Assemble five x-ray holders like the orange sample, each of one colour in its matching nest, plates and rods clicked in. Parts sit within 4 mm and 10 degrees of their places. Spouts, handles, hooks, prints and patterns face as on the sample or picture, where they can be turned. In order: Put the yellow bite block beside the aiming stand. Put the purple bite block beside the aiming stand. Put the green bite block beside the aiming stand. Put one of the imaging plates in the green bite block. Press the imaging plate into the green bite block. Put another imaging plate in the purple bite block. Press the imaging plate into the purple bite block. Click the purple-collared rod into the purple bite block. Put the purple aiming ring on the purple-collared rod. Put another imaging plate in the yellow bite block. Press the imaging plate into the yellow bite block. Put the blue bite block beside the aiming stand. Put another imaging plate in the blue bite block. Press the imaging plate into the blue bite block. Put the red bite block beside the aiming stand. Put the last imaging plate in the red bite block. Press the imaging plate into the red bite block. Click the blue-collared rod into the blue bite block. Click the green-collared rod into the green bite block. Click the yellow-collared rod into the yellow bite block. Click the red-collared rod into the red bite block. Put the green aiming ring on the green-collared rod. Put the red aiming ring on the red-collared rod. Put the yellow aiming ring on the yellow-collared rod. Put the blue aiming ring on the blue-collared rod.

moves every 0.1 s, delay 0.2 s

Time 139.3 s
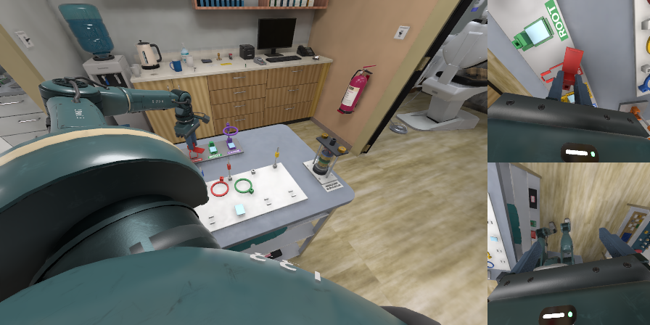C544 R596550244500600499569500427110e611506172 L442614399500600500462500407020e412536333 E546544

L491509519501537500500
L492512517500537500500
L495516512500532500500
L496518507501523501500
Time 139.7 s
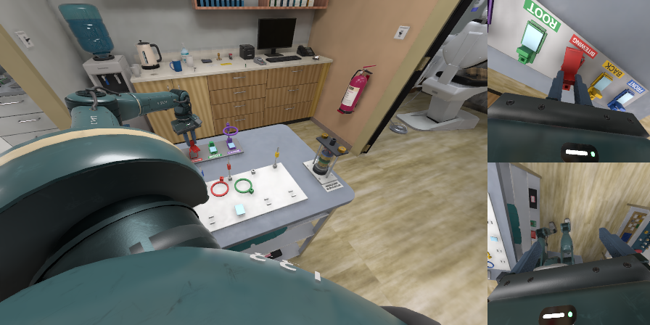C544 R596550244500600499569500427110e611506172 L438617407500600500419500441020e417543336 E546544

L497515503501513501500
hold
hold
L501500500
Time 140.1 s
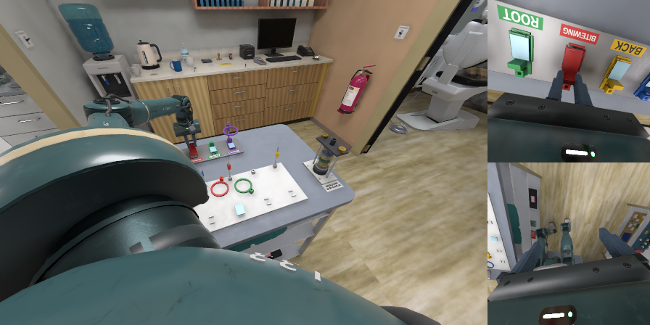C544 R596550244500600499569500427110e611506172 L436623409500600501406500466020e421548339 E546544

hold
L500501500502500498500
L498502498506501495500
L497502497507501495500
L498502498505500496500
